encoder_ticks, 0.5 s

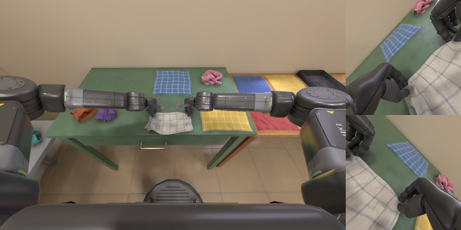R joints 81 35 -103 105 40 -60 76, 495 -85 876, 0 0 -100, 98 21 0, 1, tips 15 34 125, 21 51 125, 4 49 125, -13 49 122, -28 53 109. L joints 89 36 -113 106 42 -54 80, 492 109 877, -1 0 -100, -98 21 1, 7, tips 15 -32 125, 21 -54 126, 4 -55 126, -13 -50 122, -28 -53 109. Torso joints 329. Base. Head 0 52. Camera 74 0 1413, 60 0 -80, 0 -100 0
2973,2443,876,3238,2503,1370,2908,1,15,34,125,21,51,125,4,49,125,-13,49,122,-28,53,109,3062,2462,759,3257,2521,1433,2959,7,15,-32,125,21,-54,126,4,-55,126,-13,-50,122,-28,-53,109,329,0,0,2048,2048,2639

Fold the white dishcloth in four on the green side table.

2970,2441,875,3234,2500,1372,2908,0,19,68,110,19,34,118,5,42,121,-12,47,122,-28,49,109,3059,2460,759,3252,2518,1436,2959,0,17,-52,118,20,-41,121,4,-46,123,-13,-48,122,-27,-49,109,329,0,0,2048,2047,2639
